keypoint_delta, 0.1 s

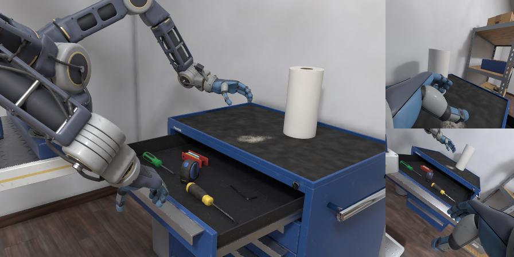R -108 365 624, -20 94 28, 81 0 59, 60, tips 13 3 104, 18 76 106, 3 75 105, -10 76 102. L 159 271 1126, 35 47 -81, -93 22 -28, 60, tips 13 -3 105, 18 -75 105, 3 -76 106, -11 -76 102. Camera 512, 0 32 95, 100 -1 0

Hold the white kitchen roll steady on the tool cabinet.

R500500500497500498504500503t500500501i500500500r500500500 L526497529533469486531473518t500501500i500499500m500501500r500501500
